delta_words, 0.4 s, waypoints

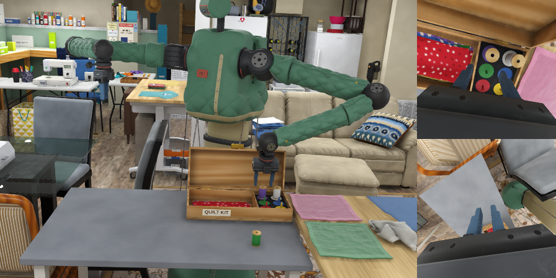R -455 363 1876, 0 100 0, 23 0 97, 20. L 278 702 1756, 0 98 21, 100 0 3, 58. Base. Camera 836, 1 28 96, 100 -5 0

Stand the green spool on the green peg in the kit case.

R near 1 L left 37 down 2 near 162 B500500500
